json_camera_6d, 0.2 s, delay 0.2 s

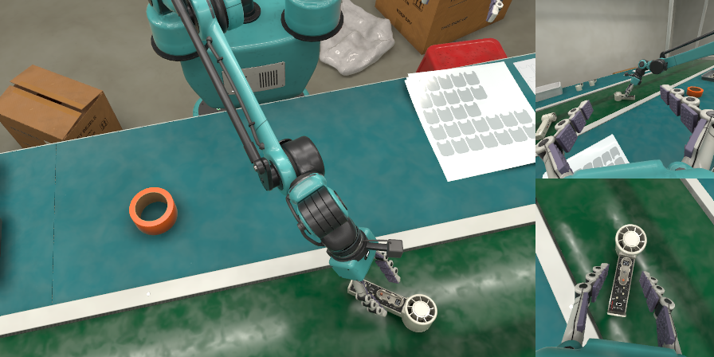R 224 218 920, 53 64 56, -47 77 -43, 60. L 370 -329 929, -33 85 -41, -94 -31 11, 116. Camera 1714, -4 -51 -86
{"right": {"position": [0.224, 0.218, 0.920], "rotation": [0.707, 0.032, -0.706, -0.468, 0.770, -0.434], "gripper": 0.060}, "left": {"position": [0.370, -0.329, 0.929], "rotation": [0.036, -0.418, -0.908, -0.943, -0.314, 0.107], "gripper": 0.116}}

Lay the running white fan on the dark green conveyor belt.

{"right": {"position": [0.198, 0.172, 0.868], "rotation": [0.707, 0.032, -0.706, -0.467, 0.771, -0.433], "gripper": 0.095}, "left": {"position": [0.370, -0.329, 0.929], "rotation": [0.035, -0.419, -0.907, -0.944, -0.313, 0.108], "gripper": 0.116}}
